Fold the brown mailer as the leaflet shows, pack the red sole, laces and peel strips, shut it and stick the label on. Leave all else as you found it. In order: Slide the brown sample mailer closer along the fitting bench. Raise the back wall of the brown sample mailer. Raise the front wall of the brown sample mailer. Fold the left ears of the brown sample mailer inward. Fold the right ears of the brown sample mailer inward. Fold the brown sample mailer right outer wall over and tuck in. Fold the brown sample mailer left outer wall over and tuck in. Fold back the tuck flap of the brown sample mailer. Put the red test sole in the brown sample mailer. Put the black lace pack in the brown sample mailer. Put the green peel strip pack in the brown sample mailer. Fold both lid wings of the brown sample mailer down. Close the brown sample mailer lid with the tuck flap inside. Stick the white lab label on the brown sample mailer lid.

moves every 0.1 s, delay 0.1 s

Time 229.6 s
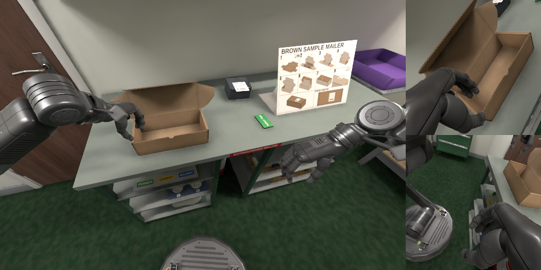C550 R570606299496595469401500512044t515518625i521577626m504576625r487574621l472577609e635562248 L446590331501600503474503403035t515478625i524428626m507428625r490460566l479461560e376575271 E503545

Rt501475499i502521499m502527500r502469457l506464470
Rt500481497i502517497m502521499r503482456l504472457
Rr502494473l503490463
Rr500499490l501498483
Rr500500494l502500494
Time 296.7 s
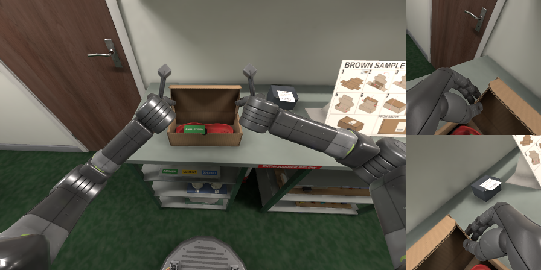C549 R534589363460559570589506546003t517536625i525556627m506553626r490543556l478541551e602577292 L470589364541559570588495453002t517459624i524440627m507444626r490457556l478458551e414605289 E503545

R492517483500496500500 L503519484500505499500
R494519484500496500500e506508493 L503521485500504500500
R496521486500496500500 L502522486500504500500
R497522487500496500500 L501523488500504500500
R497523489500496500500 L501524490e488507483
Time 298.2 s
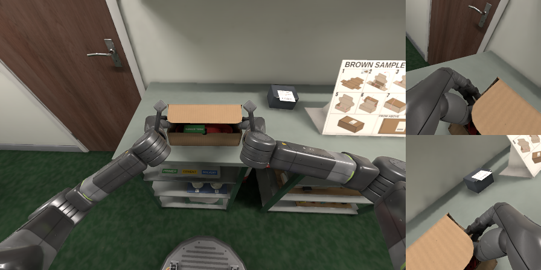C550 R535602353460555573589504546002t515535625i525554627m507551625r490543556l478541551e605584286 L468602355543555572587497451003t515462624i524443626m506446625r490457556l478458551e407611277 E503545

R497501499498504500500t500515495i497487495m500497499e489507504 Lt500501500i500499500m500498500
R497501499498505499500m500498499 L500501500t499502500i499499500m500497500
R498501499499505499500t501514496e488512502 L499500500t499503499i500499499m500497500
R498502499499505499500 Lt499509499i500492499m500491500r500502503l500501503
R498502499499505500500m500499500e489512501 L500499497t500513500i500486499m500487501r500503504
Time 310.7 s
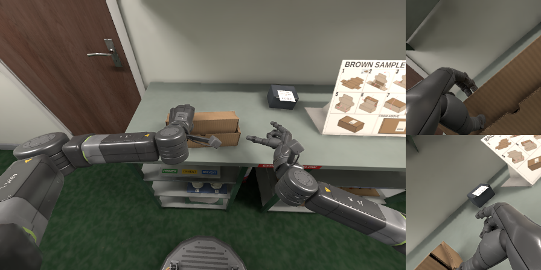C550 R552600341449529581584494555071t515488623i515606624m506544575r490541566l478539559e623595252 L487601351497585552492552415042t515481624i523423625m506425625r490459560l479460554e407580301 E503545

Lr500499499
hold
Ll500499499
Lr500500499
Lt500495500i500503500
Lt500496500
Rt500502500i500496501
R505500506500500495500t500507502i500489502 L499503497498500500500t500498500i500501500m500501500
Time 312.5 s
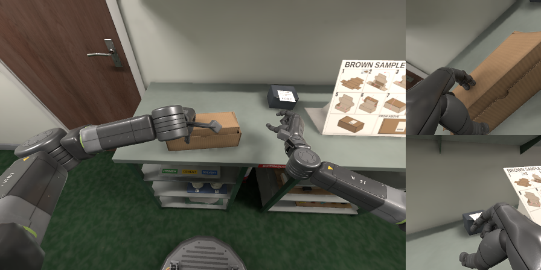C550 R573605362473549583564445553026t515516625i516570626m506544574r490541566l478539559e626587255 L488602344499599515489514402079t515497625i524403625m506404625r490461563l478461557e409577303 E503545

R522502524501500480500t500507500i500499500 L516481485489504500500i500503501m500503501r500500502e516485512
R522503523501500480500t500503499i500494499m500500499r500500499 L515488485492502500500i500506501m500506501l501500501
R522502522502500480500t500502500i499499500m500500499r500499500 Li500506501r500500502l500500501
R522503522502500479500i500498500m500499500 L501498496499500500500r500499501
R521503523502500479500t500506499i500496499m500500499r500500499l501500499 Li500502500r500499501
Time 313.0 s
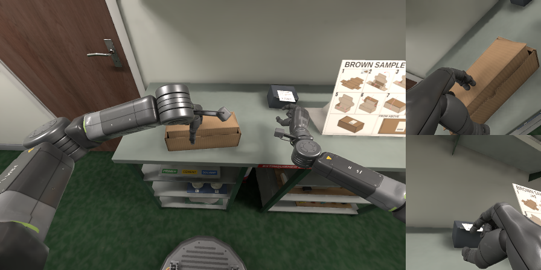C550 R585607374491553584541425552017t515523624i515567626m506543574r490540566l478539559e624586259 L493597339500600504485504401076t515498625i524407626m506408626r490461565l479461559e414574306 E503545

R521503523501499480500t500502500i500501500m500500501r500501500l501500500 Lr500499501
R521504523501499480500t500502500r500500501e496497511 L499499500
R523503523502500480500r500500501e495497513
R522503523502500480500
R516502517501500485500 L499499499
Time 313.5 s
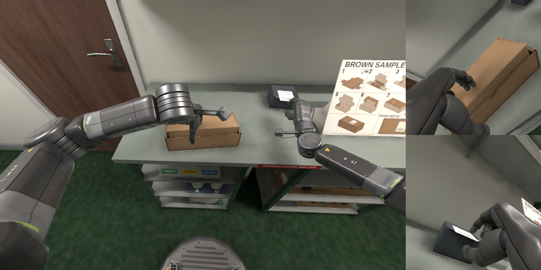C550 R596609386508551585514414550014t515526624i515567625m506543574r490540566l479539559e622585264 L493597339500600504485504401075t515498625i523409626m506408626r490460566l478461559e414573306 E503545

R508500508501500492500
hold
hold
hold
hold
hold
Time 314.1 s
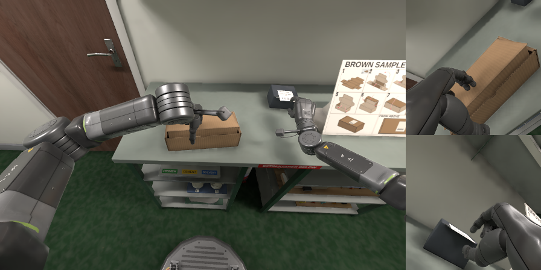C550 R598609388512550586508413549014t515526624i515567625m506543574r490540566l479539559e621585266 L493597338500600504485504401075t515498625i523409626m506408626r490460566l478461559e414573306 E503545

hold
R498498499 L499500500
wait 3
L503502496500499500500
R499498499 L506505493500497500500
L506510492
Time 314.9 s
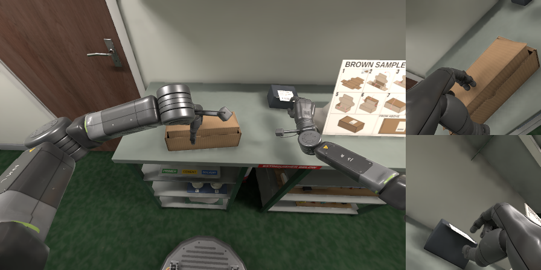C550 R598609388512550586508413549014t515526624i515567625m506543574r490540566l479539559e621585266 L495598338499600504486504401075t515498625i523409626m506408626r490460566l478461559e415574307 E503545

L503513494
L500515495
L499516495
L499514497m501501500
L499512498499500500500m501502500
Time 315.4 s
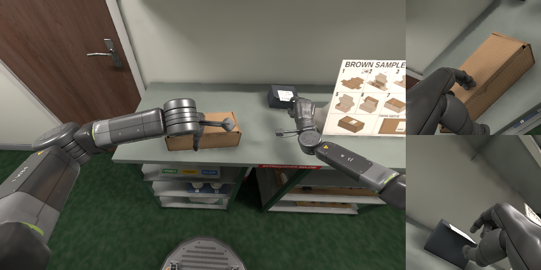C550 R598609388512550586508413549014t515526624i515567625m506543574r490540566l479539559e621585266 L496605336499600504487504401076t515498625i523408626m506406625r490460566l478461559e416578305 E503545

L499509499m501503500
L499509498
hold
L499505498
Lm500503501
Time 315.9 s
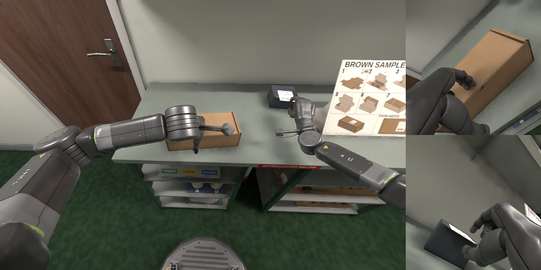C550 R598609389512550586508413549014t515526624i515567625m506543574r490540566l479539559e621585266 L496607336500600505488505401076t515498625i523408626m506407625r490460566l478461559e416580305 E503545

Lm500504501
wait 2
R499499506500501499500 L499497497
R500501512500502499500 L499490495
R500501517500502500500 L498484495m500504501
R501501517500502500500 L496480496m500499500
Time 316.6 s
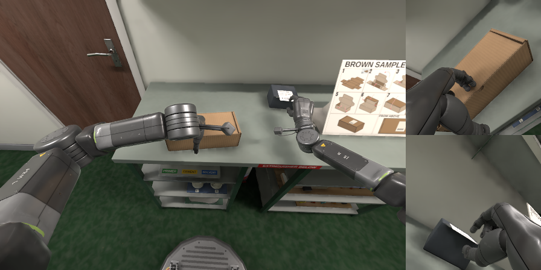C550 R599610392513550586508413549014t515526624i515567625m506543574r490540566l479539559e619586269 L495605335499600504488504401074t515498625i523409626m506411626r490460566l478461559e416578305 E503545

R501499516 L495480496m500498500
R501499515 L494481496e497488502
R502498516 L495482497
R502498515 L495483497
R501498510 L497488498
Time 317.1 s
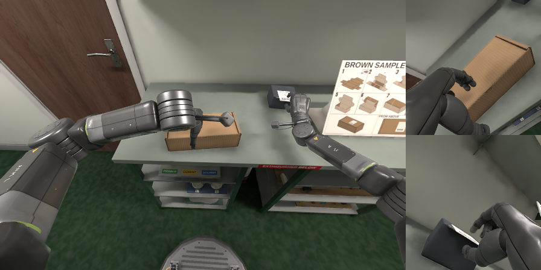C550 R600611401514550585509413549014t515526624i515567625m506543574r490540566l479539559e613588275 L494596334499600503488503401075t515498625i523409626m506409626r490460566l478461559e415574307 E503545

hold
hold
hold
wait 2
Lt498512499i497498501m498486499r500502504l501501504
Lt497517497i499486497r499499507l501499506
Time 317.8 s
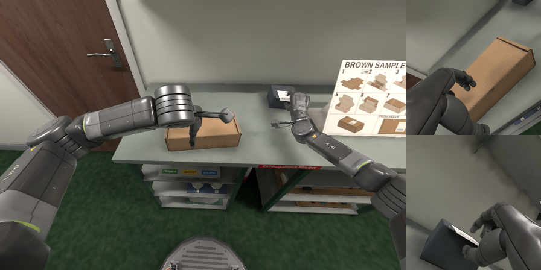C550 R600611402514550585509413549014t515526624i515567625m506543574r490540566l479539559e613588276 L493595334499600503488503401079t515501625i523408626m506406626r490460567l479461560e415573307 E503545

Lt497520495i500486497m498486499r498499507l499499506
Lt498519492i501486496m499486497r498498508l498499507
Lt498516492i501486495m500486496r499497508l499498506
Lt499511494i501487495m500486496r500497508l499498506
Li501487494m500486495r500496508l499497507
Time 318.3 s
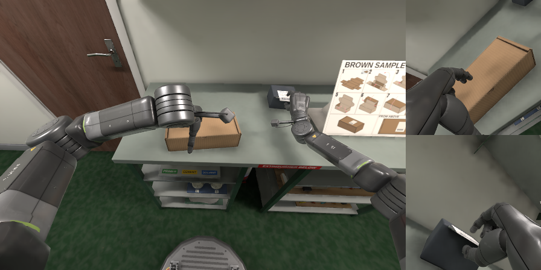C550 R600611402514550585509413549014t515526624i515567625m506543574r490540566l479539559e613588276 L493595334499600503488503401096t511528615i523385620m504382622r488457580l477459571e415573307 E503545

Li501487493m500486494r500496508l499497506
Li501490493m500487493r500495507l500496506
Li501492494m500490495r500494507l500495506
Li501493495m500493497r500494507l500495506
Lm500495498r500493507l500495506
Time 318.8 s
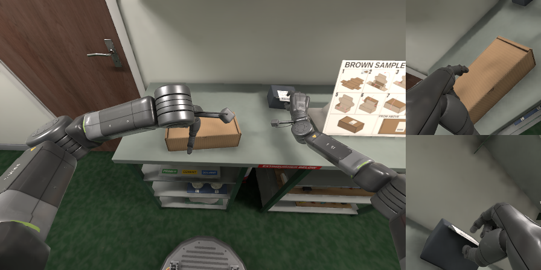C550 R600611402514550585509413549014t515526624i515567625m506543574r490540566l479539559e613588276 L493595334499600503488503401096t511529615i525370610m504364614r488450591l476453581e415573307 E503545

Lm500495498r500493507l500494505
Rt500506500i500495500 Lm500495498r500492506l500494505
Lm500496498r500492506l499493505
Ri500495500 Lm500495497r500491505l499493505
Rt500505500i500494500 Lm500495496r499491505l499492504
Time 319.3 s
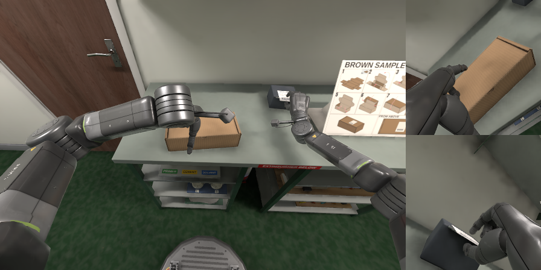C550 R600611402514550585509413549006t515532624i516562626m506543574r490540566l479539559e613588276 L493595334499600503488503401096t511529615i525367608m504355610r488436602l476442590e415573307 E503545

Rt500504500i500494500 Lr499490505l499492504
Rt500504500i501494500 Lm500496497r499490504l499492503
Rt500505500i501494500 Lr500489503l499491503
Rt500505500i501494500 Lr500489503l499491502
Rt500505500i501494500 Lr500489502l499491502
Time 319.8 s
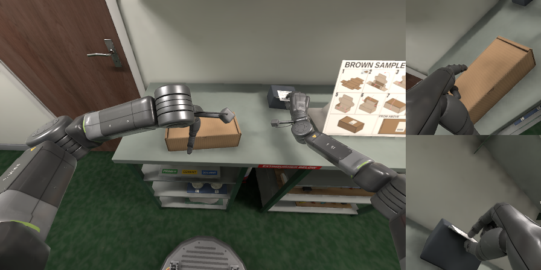C550 R600611402514550585509413549000t515538625i516555626m506543574r490540566l479539559e613588276 L493595334499600503488503401096t511529615i525367608m504350606r488422608l474430594e415573307 E503545

Rt500505500i500498500 Lr499489502l498491501
Rt500504499i501494498 Lr499488501l498491501
Rt501508497i502488496m500500498r500500498l500500499 Lr499490501l498490500
Rt501512495i503483493m500500497r500500497l500500497 Lr500492501l498491500
Rt501513494i502483493m500500497 Lr500494501l499493500
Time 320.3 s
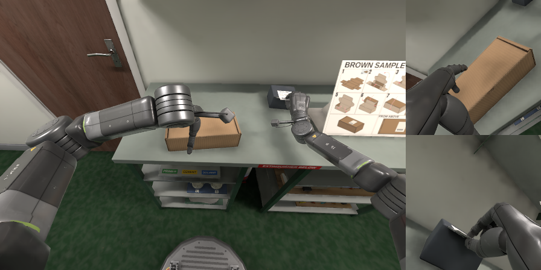C550 R600610402514550586509413549000t516540624i517553626m506543573r490540565l479539558e613588276 L493595334499600503488503401096t511530615i525367608m504350606r486405610l471416595e415573307 E503545

Rm500500497r500500497 Lr500495501l499495501
Rt501512495m500500497r500500497l501501498 Lr500495501l500496501
Rm500500497l501501498 Lr500496501l500496501
Rm500500497r500500497l500501498 Lr500496501l500496501
Rm500500497r500500497l500500498 Lr500496501l499496500
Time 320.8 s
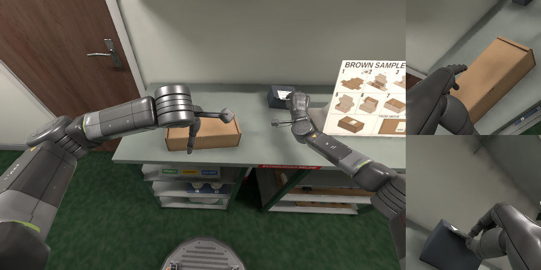C550 R600610402514550586509413549000t515541623i516553626m506544568r490540561l479540555e613588276 L493595334499600503488503401096t511530615i525367608m504350606r486398612l471408597e415573307 E503545

Rm500500497l500500498 Lr500496501l499496500
Rm500500497r500501497l500501498 Lr499496501l499496500
Lr499496501
Rm500501498l500501498 Lr499496501l499497500
Lr500496500l499497500
R499498498m500501498r499501499 Lr500496500l499497500
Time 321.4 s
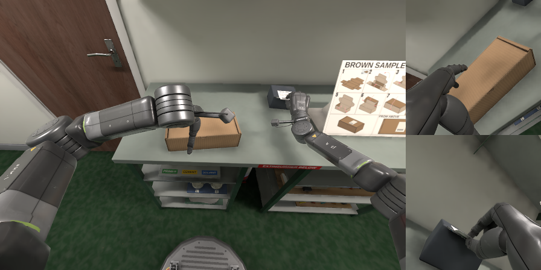C550 R600610402514550586509413549000t515541623i516553626m506544564r490541557l478542551e613588276 L493595334499600503488503401096t511530614i525367608m504350606r485391614l469402597e415573307 E503545

R499494498 Lr500495500l500497500
R499490498 Lr500496500l500497500
R499488497r500502499 Lr500496500l500497500
R498486495 Lr500496500l499497500
R498486495 Lr500496500l499497499
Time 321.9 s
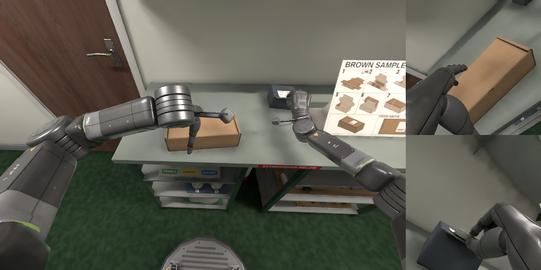C550 R600608401514550585509413549000t515542623i517552625m506545563r490543556l478542551e614586275 L493595333499600503488503401096t511530614i525367608m504350606r485384614l468397597e415573307 E503545

R498485495 Lr500496499l499496499
R498482493e509490496 Lr500495499
R497478490e512487494 Lr500495499l500497499
R498477488 Lr499496499l499497499
R497477488 Lr499495498l499497499
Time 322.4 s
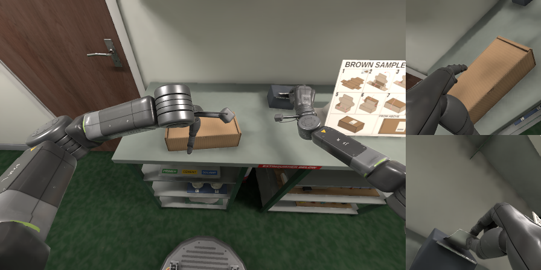C550 R599599398514550585509413549000t515542623i517552625m506545563r490543556l478542551e619581272 L493595333499600503488503401096t511530614i525367608m504350606r485376612l467392596e415573307 E503545

R497477488 Lr499495498l499497499
R497481490 Ll500497499
R498489494 Lr500496498l500497499
R499496498 Lr500496498l499497498
Lr500496498l499497498
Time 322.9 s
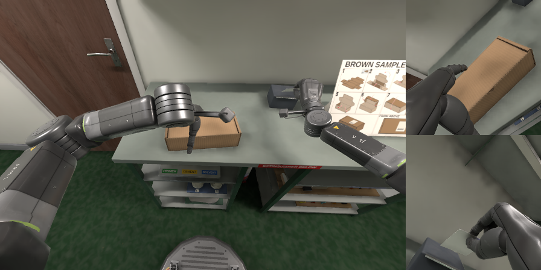C550 R599592394514550585509413549000t515542623i517552625m506545563r490543556l478542551e622578270 L493595333499600503488503401096t511530614i525367608m504350606r484370610l466387594e415573307 E503545

Lr500496498l499497498
R495499498t503511496 L498499500500501500500
R479499490502499500500 L493498505500507501500l499498499
R461500482503498501500 L487498510500514502500l499498498
R448500476504497501500e496508500 L482497514500518503500l499497498
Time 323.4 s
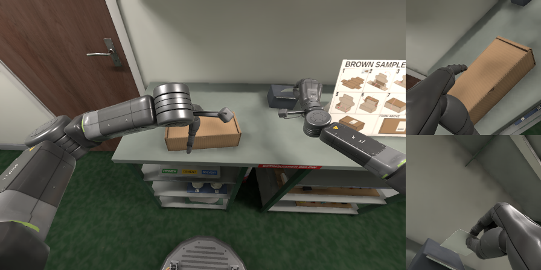C550 R594592392513549586508413548000t515542623i517552625m506545563r490543556l478542551e621580269 L492595335498600503482503402096t511530614i525367608m504350606r484365607l464383591e411572305 E503545

R445500475504497501500e494508503 L482497515500519503500l499497498
R446500475504497501500e492510505 L483497516501519503500
R446502476503496502500e490514506 L484497516501519503500l500499499
R446501476503496502500e487516508 L484497515500519503500
R446500476504496502500e484517509 L484497515500519503500l500499498
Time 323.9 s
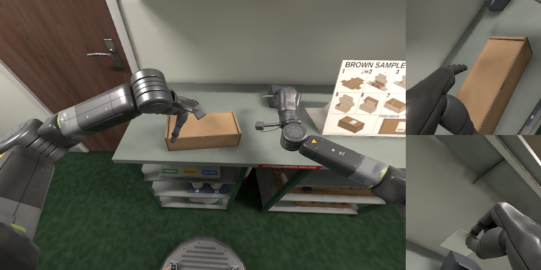C550 R569593381507544589508410543000t515542623i517552625m506545563r490543556l478542551e618586271 L484594343494600505452501412096t511530614i525367608m504350606r484365607l463380589e401570300 E503545

R446501475504497501500e482518510 L484497515500520503500l499498497
R445500475504497501500e479518511 L484497515500520503500
R446501476504496501500e477519512 L484497515500519503500l499497496
R447501476504496502500e474520512 L484497515501519503500
R447502476504496502500e471521512 L485497515501519503500
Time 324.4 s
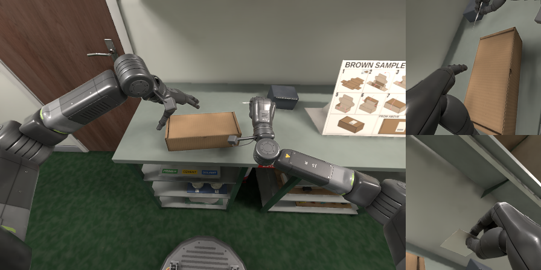C550 R542593369501538592508408538000t515542623i517552625m506545563r490543556l478542551e607595277 L477593351490599507426497433096t511530614i525367608m504350606r484365607l464380589e397568297 E503545

R446500475504497502500e468520512 L485497515500519503500
R446500476504497501500e466519512 L484497515500519503500
R446501475504496501500e464519511 L484497515500520503500
R447501476504496501500e462519509 L485497514501520503500
R451501477504497502500e463516507 L485497514501519504500
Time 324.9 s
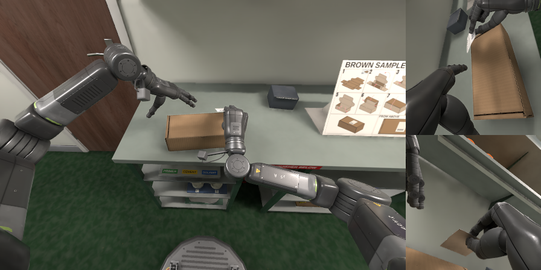C550 R513594356494531595508406532000t515542623i517552625m506545563r490543556l478542551e591604282 L468592359488599511407493463096t511530614i525367608m504350606r484365607l464380589e397567298 E503545

R468500485e474510505 L485497514500519504500
R486499492501499501500 L486497514500518503500
R499499499500499500500 L492498509500512502500
hold
R502499499
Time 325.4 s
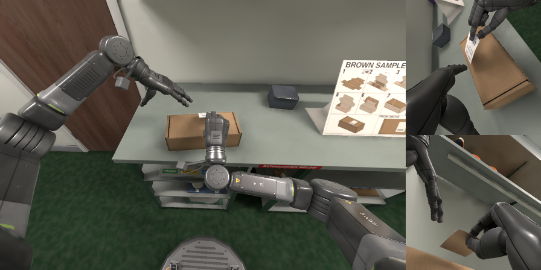C550 R505594353492530595509405530000t515542623i517552625m506545563r490543556l478542551e585607283 L463591365487598513402489485096t511530614i525367608m504350606r484365607l464379589e401565300 E503545

hold
hold
L500499499
hold
R503499499 L501499499
R503499499
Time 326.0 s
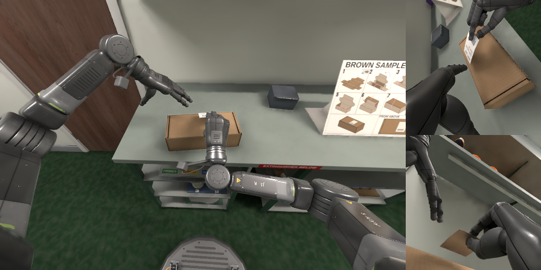C550 R505594353492530595509405530000t515542623i517552625m506545563r490543556l478542551e585607283 L463591365487598514402489485096t511530614i525367608m504350606r484365607l464379589e400565300 E503545

hold
hold
hold
R499505499 L508503499
R498511498 L516507499
R499512498 L521510499
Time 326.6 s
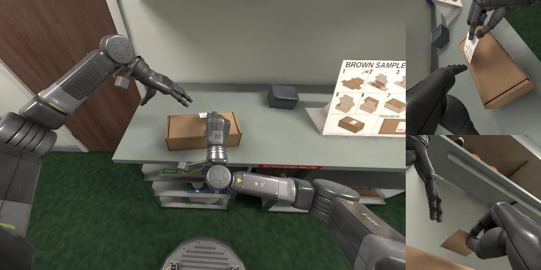C550 R505595353492530595509405530000t515542623i517552625m506545563r490543556l478542551e585608282 L464592365487598514402489485096t511530614i525367608m504350606r484365607l463379588e402566301 E503545

R500509499 L522509499
R501507499 L521509498
R501507499 L521510498
R501507498 L521510498
R501507497 L521511499
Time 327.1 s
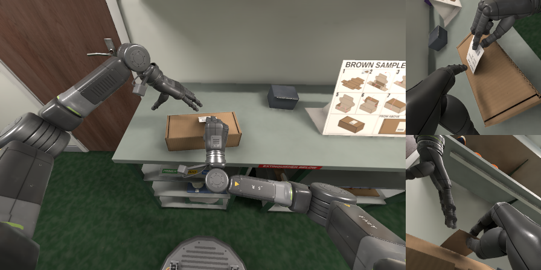C550 R505600352492530595509405530000t515542623i517552625m506545563r490543556l478542551e584609281 L474597365487598514402489485096t511530614i525367608m504350606r484365607l463379588e407568304 E503545

R501508496 L521510499e511502505
R501507496 L519509499
R501504497 L513505499
R500501498
hold
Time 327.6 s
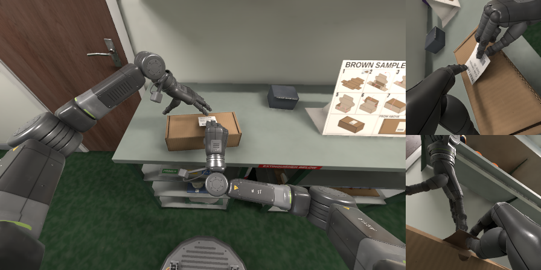C550 R505604351492530595509405530000t515542623i517552625m506545563r490543556l478542551e584610279 L482602365487598513402489485096t511530614i525367608m504350606r484365607l463379588e411570305 E503545

hold
hold
L500507499
L500514499
L500517498
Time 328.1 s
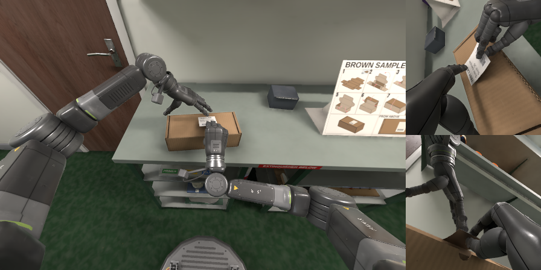C550 R505604351492530595509405530000t515542623i517552625m506545563r490543556l478542551e584610280 L482605365487598514402489485096t511530614i525367608m504350606r484365607l463379588e411571305 E503545

L500513499
L500511499
L500510499
Li499500499
L501506499500500502500i499500499
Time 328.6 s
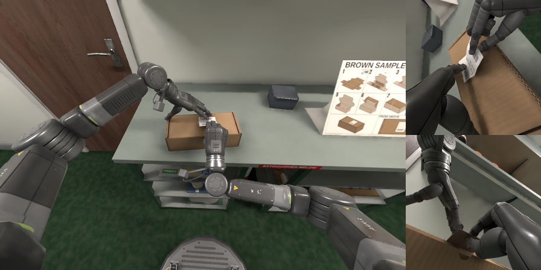C550 R505604352492530595509405530000t515541623i517551625m506545563r490543556l478542551e584610280 L482609365489598514401491485096t511530614i524364606m504350605r484365607l463378588e410574304 E503545

L501505499i500502501m501501501
Rt504510497 Li500506505m501502501
Li501505504m502503502
Li502505505m502503503
R501499499 Li503505505m503503503
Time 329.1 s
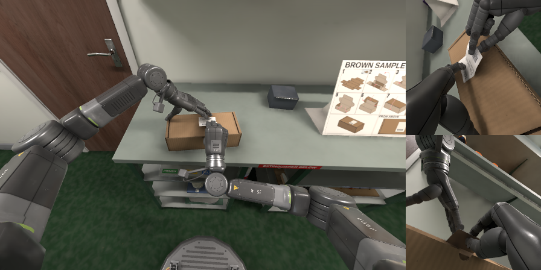C550 R505604352492530595509405530000t516541624i517551625m506545563r490543556l478542551e584610280 L482609365489598515401491485096t511530614i524365605m504351606r484365607l463378587e410574304 E503545

Li503505505
Lm502502503l500499499
Li502507506m500501503
Li502509507m498501502
Li501510508m497500500l500501500
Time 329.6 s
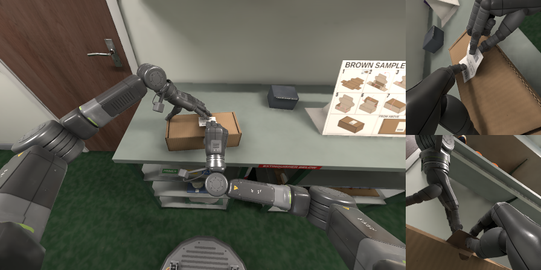C550 R505604352492530595509405530000t516541624i517551625m506545563r490543556l478542551e584610280 L483609365490598515401492485096t511530614i525366607m505351608r484365607l463377586e410574304 E503545

Li501507506m496496495l500501501
Li501506504l500502502
Li501505504m499496494l500501501
Rt502511496 Li501504503m502501500
Li501504503m502503502
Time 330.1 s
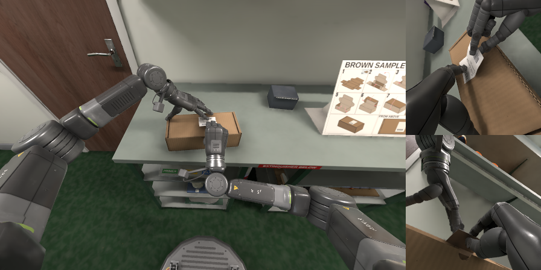C550 R505604352492530595509405530000t516541624i517551625m506545563r490543556l478542551e584610280 L483609365490598515401492485096t511530614i524367608m503348603r484365607l463380588e410574304 E503545

Lm502503503
hold
Lm501500501
Li501503503
Lm500500501
hold
R501498499t501506498i501493497
R501497499t501500500i500499500
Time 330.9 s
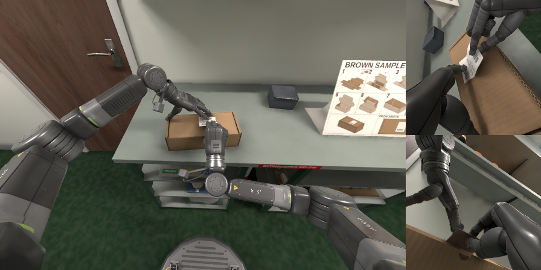C550 R505604352492530595509405530000t516541624i517551625m506545563r490543556l478542551e584610280 L483609365490598515401492486096t511530614i524366607m504350606r484365607l463380588e410574304 E503545

R501496499t500499500i500501500
R501496499t500498500i500502500
R501496499t500498500i500503500
R500496499t500499499i499506500
Rt500493499i498516500m500499504r500498504l500499503
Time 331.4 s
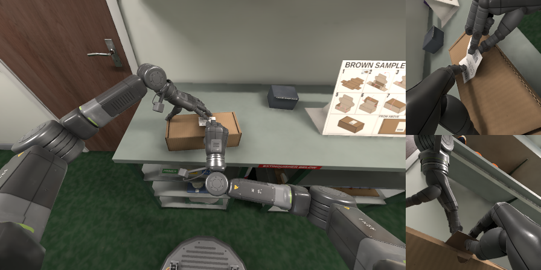C550 R505602352492530595509405530000t516536625i517551625m506545562r490543556l478542551e584610280 L483609365490598515401492486096t511530614i524366607m504350606r484365607l463380588e410574304 E503545

Rt500490499i498514499m500499506
R501498497t500490500i499510499r500498507l501498506
R501498494t500493500m500500503r500500504l500499503
R501498491m500500502r500500504e502499500
R501499489m500500502r500500502l500500502
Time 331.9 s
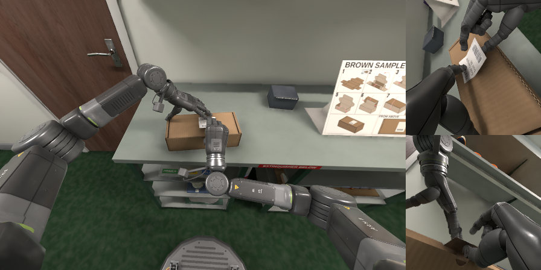C550 R505602351492529595509405530014t515525624i515565625m506544568r490541562l478540556e585610280 L483609365490598514401492486096t511530614i525366607m504350606r484365607l463380588e410574304 E503545

R501499487m500500502r500500502 Li500504503
R501499486t501501500m500500502r500500502
R500499485500500500500m500500502l500500502
R500498486t501503499m500500502r500499501
R500498486t500504499m500500502r500499501
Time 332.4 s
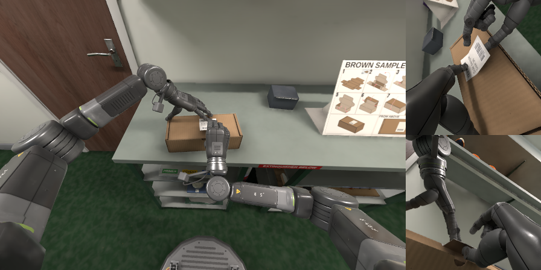C550 R506601347493529595509405530015t515524625i515565625m506543571r490541565l478540558e585611279 L483609364490598514401492487096t511530614i529366607m504350606r484365607l463380588e410574304 E503545

R501498486t500505499m500500502l501500501 Li497503503
R510497485m500500502
R524494486t500502500e524494491
R536492484e535489487
R540491483e540487483 Lm500501500
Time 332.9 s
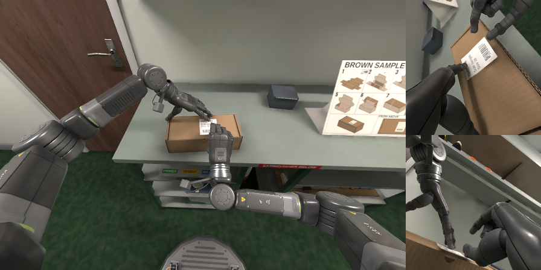C549 R513599339492529595509405530010t515529624i515565625m507543574r490540566l479539560e594609275 L483609365490598514401492487096t511530614i529364605m504350605r484365607l463380588e410574304 E503545

R541491482e540486480 Lm500500499
R541491482e539484478
R533493486e531485482
R517496492 Lm500501501
hold
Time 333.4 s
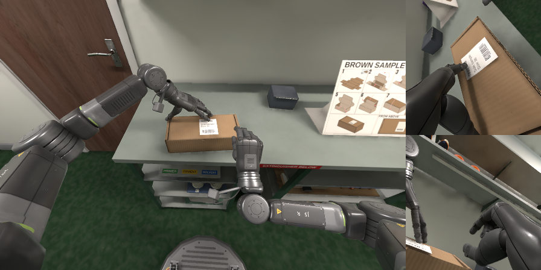C549 R529596332492529595509405530010t515529624i515565625m507543574r490540566l479539560e609603267 L483609365490598514401492486096t511530614i529364605m504350605r484365607l463380588e410574305 E503545

hold
R500500501
R502500501t500496500i500504500 L499503501
R508498500t500491500i500509500 L499496501
R515496500t500486500i500514500 L499489499
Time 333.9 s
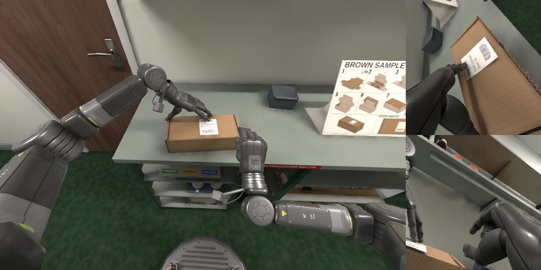C549 R530596332492529595509405530013t515527624i515566625m507543574r490540566l479539560e610602266 L483609364490598514401491486096t511530614i529364606m504350605r484365607l463380588e410574305 E503545

R520494499t500483500i500517500 L498488490497500503500
R521494498t500482500i500518500 L499492478495501502500i499502501
R521493497t500486500i500514500 L499497471494501501500
R520493497i500508500 L499499469494501500500
R520494498 L499499469493501499500
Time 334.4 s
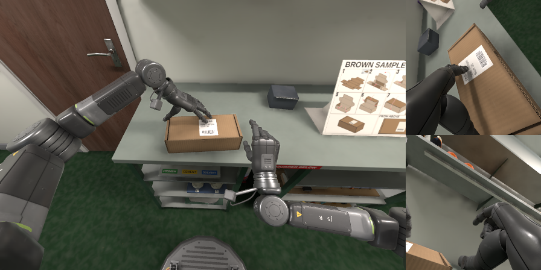C550 R539593331492529595509405530048t515504624i515591626m507543574r490540566l479539560e619596260 L482606356487599508401488488096t511530614i526372612m504351606r484365607l463380588e407573303 E503545

R520494498e516482489 L499500472493501499500
R521494498e516481489 L499504481
R519494498 L499508491
R512497498 L499511498499500500500
L500510500e499501499
